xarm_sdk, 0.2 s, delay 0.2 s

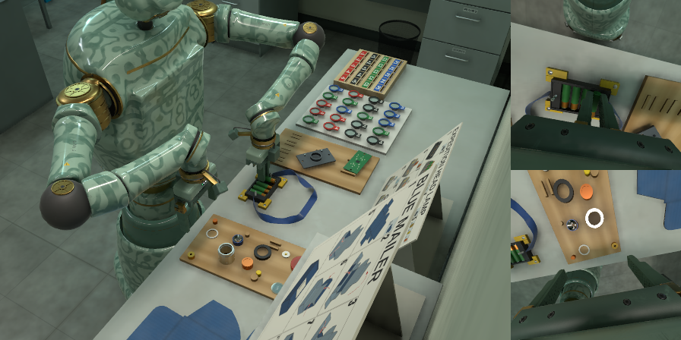R 349 -214 130, -1 0 -100, 1 -100 0, 110. L 376 62 33, 0 0 -100, 2 100 0, 13. Base. Camera 898 -881 1049, -37 63 -68, 87 49 -2
right.set_servo_cartesian([349.5, -214.1, 129.6, 179.9, 0.4, 0.4])
right.set_gripper_position(850)
left.set_servo_cartesian([375.9, 62.1, 32.9, 179.8, 0.1, 179.1])
left.set_gripper_position(98)
base.move(0.0, 0.0, 0.0)

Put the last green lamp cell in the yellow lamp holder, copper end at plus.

right.set_servo_cartesian([349.4, -214.0, 129.7, 179.9, 0.4, 0.4])
left.set_servo_cartesian([376.4, 62.4, 31.9, 179.8, 0.1, 179.1])
left.set_gripper_position(214)
base.move(0.1, 0.2, 0.0)
